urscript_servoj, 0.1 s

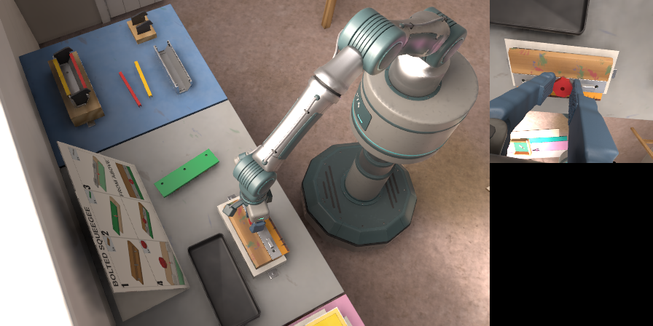R joints -34 51 78 0 51 -155, 575 369 938, 0 0 -100, 16 -99 0, 28. Torso joints 244. Base. Camera 665 822 2111, -7 -46 -88, -99 12 1
servoj([-0.5943, 0.8901, 1.3633, 0.0032, 0.8888, -2.7080])
rq_move(175)
set_torso([0.244])
set_base([0.000, 0.000, 0.0000])

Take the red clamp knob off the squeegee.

servoj([-0.5555, 0.9414, 1.2518, 0.0071, 0.9509, -2.3555])
rq_move(254)
set_base([0.000, 0.000, 0.0001])
